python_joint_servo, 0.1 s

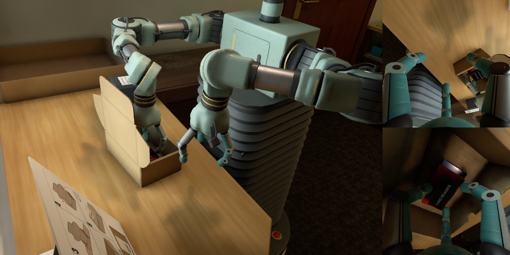R joints 93 13 -94 90 -121 105 44, 497 -2 886, 0 0 -100, -100 -1 0, 63, tips 0 -39 146, 35 19 147, -35 19 146. L joints 112 48 -102 109 -101 99 23, 462 214 989, 0 -14 -99, 100 -9 1, 89, tips 0 53 147, 45 -26 147, -45 -26 146. Torso joints 302. Base. Camera 898 682 1482, -54 -64 -55, -79 61 6
right.servo_j([1.618, 0.220, -1.643, 1.576, -2.104, 1.824, 0.774])
right.gripper.move(0.063)
right.move_thumb(0.000, -0.039, 0.146)
right.move_index(0.035, 0.019, 0.147)
right.move_middle(-0.035, 0.019, 0.146)
left.servo_j([1.956, 0.839, -1.785, 1.900, -1.769, 1.731, 0.405])
left.gripper.move(0.089)
left.move_thumb(0.000, 0.053, 0.147)
left.move_index(0.045, -0.026, 0.147)
left.move_middle(-0.045, -0.026, 0.146)
torso.move(0.302)
base.move(0.000, 0.000, 0.000)

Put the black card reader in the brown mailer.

right.servo_j([1.641, 0.220, -1.637, 1.579, -2.090, 1.842, 0.768])
right.gripper.move(0.068)
right.move_index(0.038, 0.020, 0.148)
right.move_middle(-0.038, 0.020, 0.148)
